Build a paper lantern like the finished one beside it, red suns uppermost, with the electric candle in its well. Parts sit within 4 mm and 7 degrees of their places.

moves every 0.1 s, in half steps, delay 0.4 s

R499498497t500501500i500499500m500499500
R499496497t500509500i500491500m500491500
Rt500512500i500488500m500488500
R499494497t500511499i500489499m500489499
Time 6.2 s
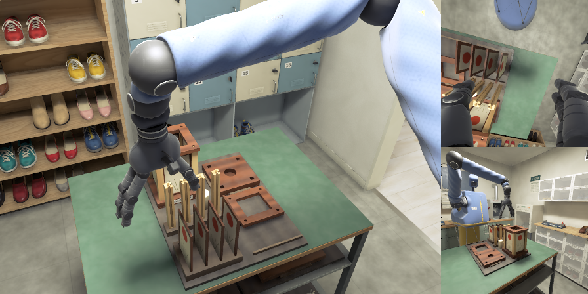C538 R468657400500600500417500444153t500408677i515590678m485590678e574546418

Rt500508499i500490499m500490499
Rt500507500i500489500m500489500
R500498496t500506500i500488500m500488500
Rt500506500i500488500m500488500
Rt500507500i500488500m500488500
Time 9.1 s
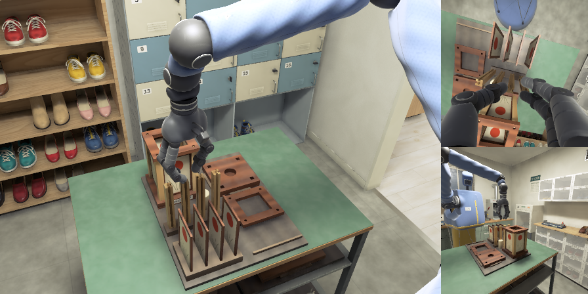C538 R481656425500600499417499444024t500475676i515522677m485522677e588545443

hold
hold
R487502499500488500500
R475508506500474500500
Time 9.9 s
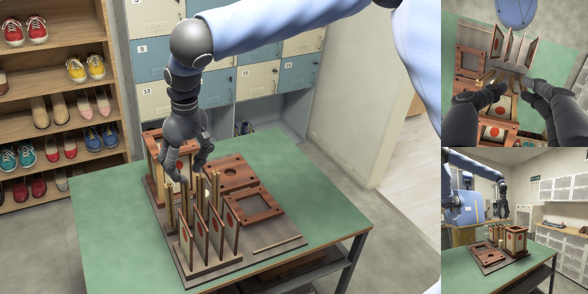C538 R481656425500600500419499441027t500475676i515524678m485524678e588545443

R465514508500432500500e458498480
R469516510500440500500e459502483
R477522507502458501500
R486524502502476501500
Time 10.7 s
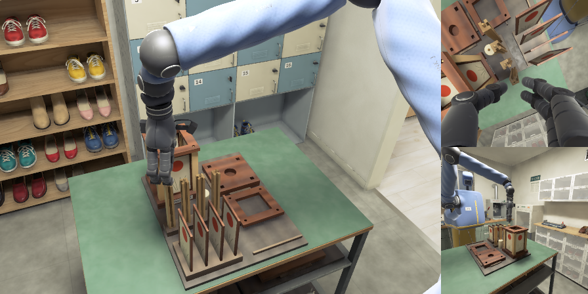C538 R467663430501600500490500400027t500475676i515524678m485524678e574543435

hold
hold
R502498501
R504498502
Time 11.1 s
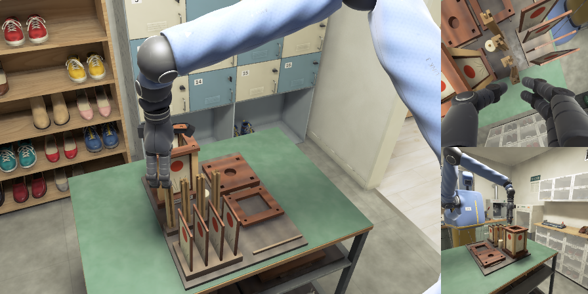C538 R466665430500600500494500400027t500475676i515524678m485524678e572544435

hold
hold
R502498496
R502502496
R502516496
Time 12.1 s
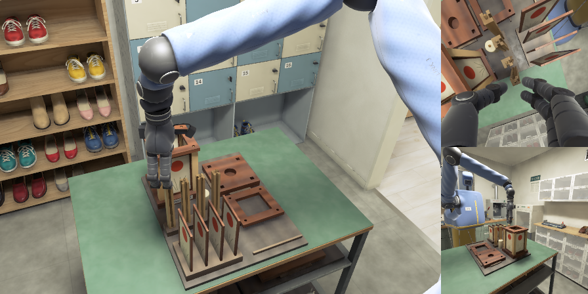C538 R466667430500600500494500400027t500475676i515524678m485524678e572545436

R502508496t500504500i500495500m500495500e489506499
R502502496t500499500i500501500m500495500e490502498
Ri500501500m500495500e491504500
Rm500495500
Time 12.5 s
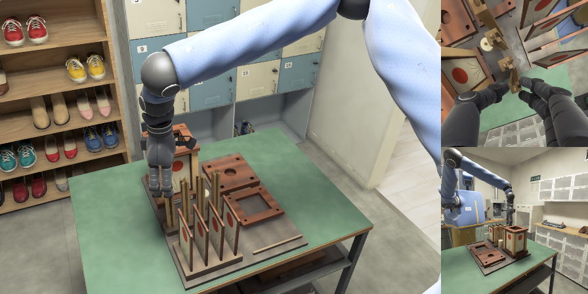C538 R466676430500600500495500400017t500479676i515519678m485519678e571550439

Rm500495500
Rt500501500i500498499m500499500
Rt500507498i500494498m500497498
Rt500512495i500489496m500493496
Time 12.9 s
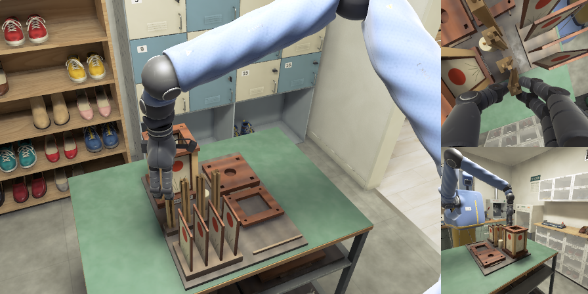C538 R466677430500600500495500400013t500480676i515518679m485513678e570550439

Rt500515494i500487495m500490495
hold
R501494498i500486495
R501478498i500485495m500498500
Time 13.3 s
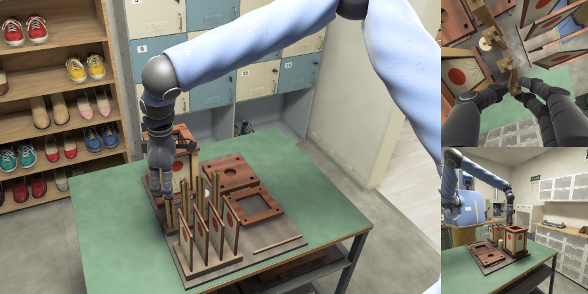C538 R466677430500600500495500400010t500480676i515517678m485509678e570550439

R501456498
R501432498502500501500t500507498i500488496m500502501
R502414496
R504398497503500504500t500506498e520454472
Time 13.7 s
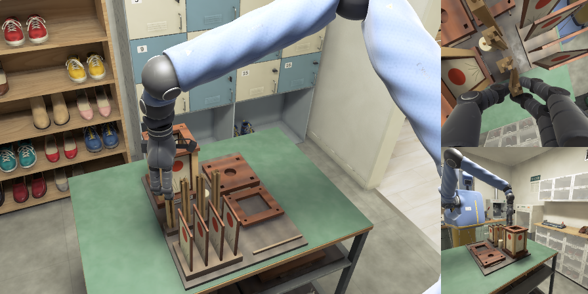C538 R466677430500600500495500400003t500484675i515517678m485501674e571550439

R504388500502500505500e528448469
R508388506503500508500e535452472
R513396515503500508500t500508497i500486495m500498499
R522412528503500508500t500509497m500497499
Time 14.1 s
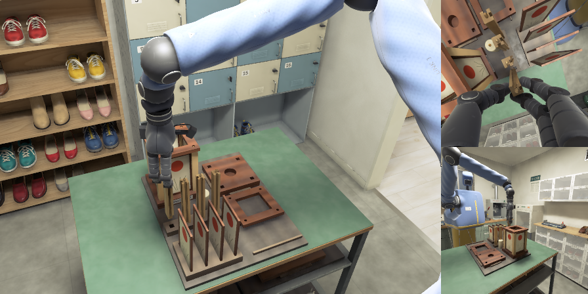C538 R466664430499600501495501400004t500484675i515518678m485502675e574544436

R532426539503500508500i500485495
R540444552505500509500t500510496i500485494m500497499
R546458561505500509500t500511496i500484494e559492510
R556474575505500509500e565502517
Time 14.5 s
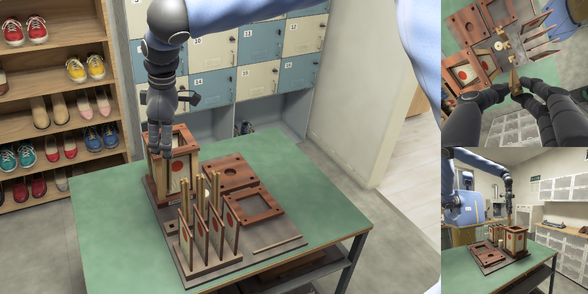C538 R468640432494600503495502400004t500484676i515517678m485503675e584532430

R562488584505500509500e573514528
R568500591504500511500t500508497i500486495m500501501e579524535
R567506593506500511500e579528535
R568516591506500511500e577534534
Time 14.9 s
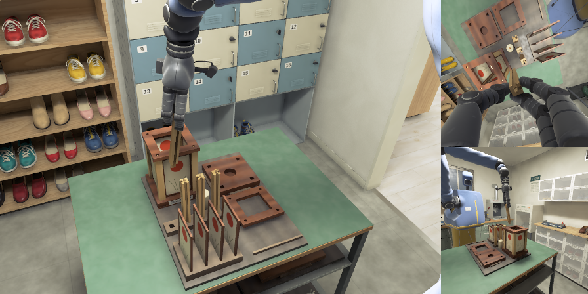C538 R475628443487599505495505400003t500484676i515517679m485501674e598528431

R564524585507500510500m500499500e571538533
R556536575507500510500e560542533
R545546563505500509500i500485494
R538562551505500509500t500509497m500498499
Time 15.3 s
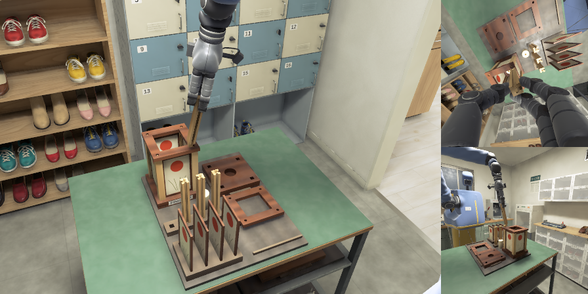C538 R489627463479597508494507400003t500484676i515517679m485502675e617532437

R530574540505500509500t500510496i500484494
R520588527505500509500m500497499e533582551
R514594518505500509500t500511495i500483493m500497498e526588552
R510600507t500512495i500482493m500497498e512574541
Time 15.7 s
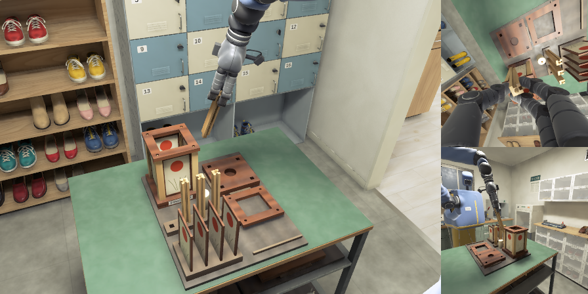C538 R501635481472595511494510401003t500484676i515517679m485502675e633540444

R504594500503500504500t500513495m500497498e499556530
R498572495
R500546496
R500520496
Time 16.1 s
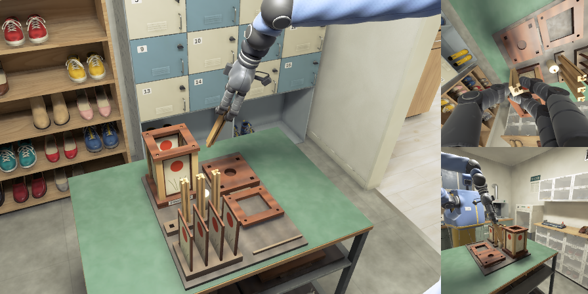C538 R506654489466593514493512401003t500484676i515517679m485501675e642555453

Rt500507497i500484494m500501501
hold
hold
Rt500508497i500485494
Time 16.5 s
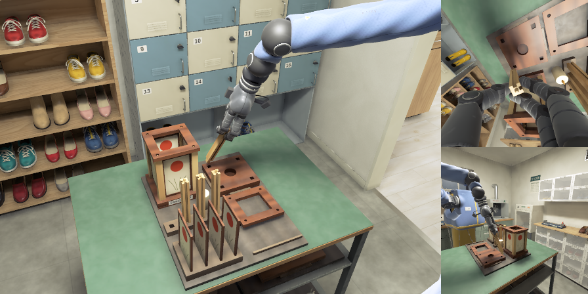C538 R506670489465592515493513401002t500484676i515517679m485500674e642564458

hold
R497498496
hold
hold
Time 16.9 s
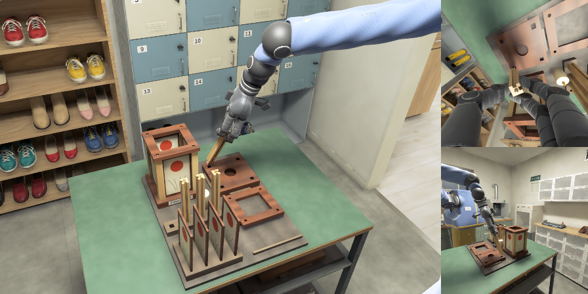C538 R506671489465592515493513401003t500484676i515517679m485501675e642564458

hold
R498504495500502500500
R497512496500504500500
R500510496
R504504495
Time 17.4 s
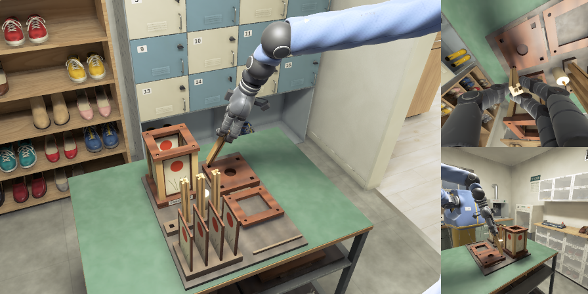C538 R506671489465592515493513401003t500483676i515517679m485501675e642564458

R508500497
R510502498
R510502498
R510500498
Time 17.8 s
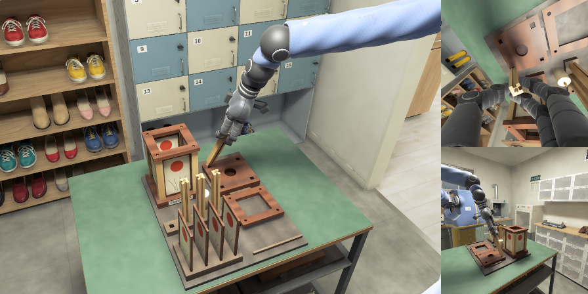C538 R506673489465592515491513401003t500483676i515517679m485501675e641565459

R505498494499500497500
R498498490498500495500
R483496499494500489500
R470492508489500481500e405478500
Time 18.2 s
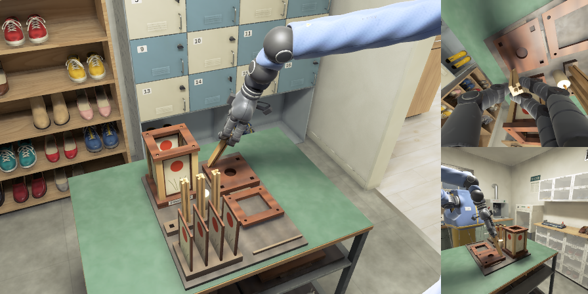C538 R508674489465592515492513401003t500483676i515517679m485501675e643566459

R459492516487500476500e376474495
R455492521486500474500i500484494m500499499e361482494
R457494522488500474500e363506500
R458500520490502475500t500509497m500498499e369522501
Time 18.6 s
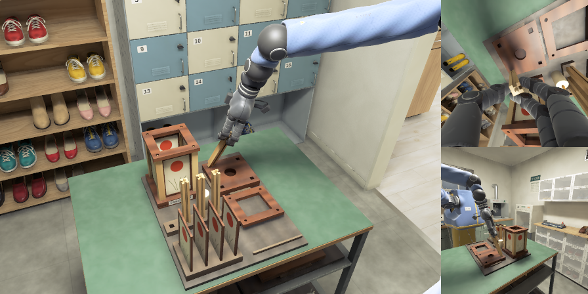C538 R506674489470595512492510401003t500484676i515517679m485501675e639565459

R462506515491502478500t500511496i500483493e372524495
R465506512491500481500t500513495i500481492m500497498e381516486
R480506506494496489500
R492506498500494496500t500512495
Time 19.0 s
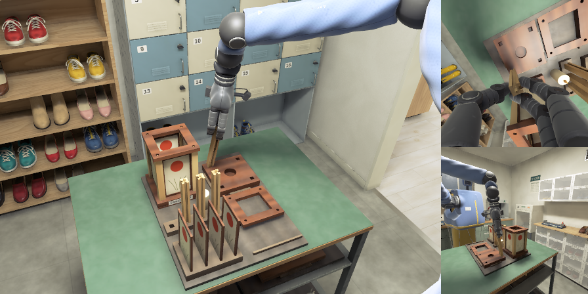C538 R498673494488599502493501400003t500483676i515517679m485501675e614561457

Rm500498499
Rt500510497i500483493m500500501
Rt500507498i500484494m500502502
Rm500502501
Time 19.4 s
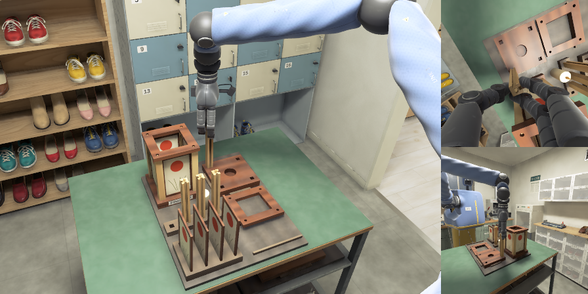C538 R492676496500600496494496400002t500484676i515517679m485500674e593563455

R499498497500500500500t500506498i500488496m500501501
Rt500502499i500496499m500499500
Rt500499500i500501500m500499499
R500500496500498500500t500498500i500502500m500501499
Rt500497499i500503499m500503499
Rt500496499i500504499m500505500
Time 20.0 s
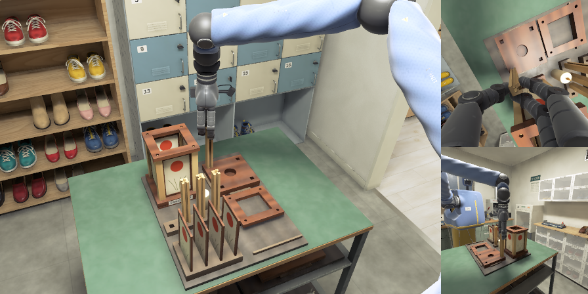C538 R492676496500600497496497400004t500483677i515517679m485501675e593563455

Rt500491500i500508499m500518502
Rt500494501i500504500m500519503
Rt500497501m500516503
R499492497
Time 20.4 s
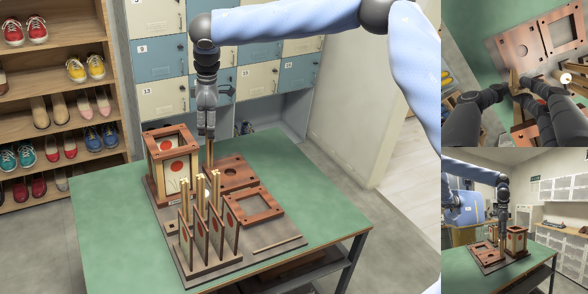C538 R492676496500600497496497400008t500481677i515519679m485502674e593563455

R501476498t500501500m500504501
R500456496
R498438486
R493432472
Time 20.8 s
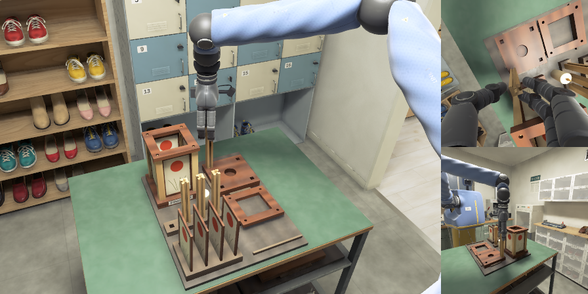C538 R492676496500600497496497400026t500474677i515525678m485520677e593563455

R485444442
R478462410501502498500e490478484
R471478392e487480485
R470486384502500501500e484486488
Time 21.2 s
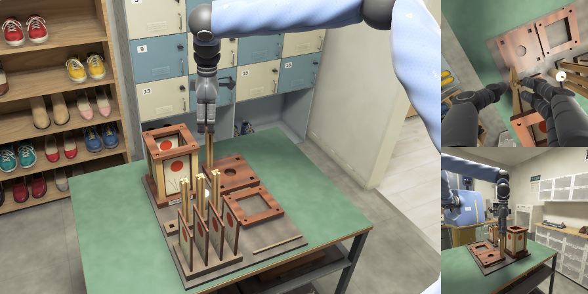C538 R492668495500600497496497400027t500474677i515524678m485523678e593559453

R469492382502500501500
R468492381e472490485
R468492381500502500500e462470469
R469496382501502498500e459472470
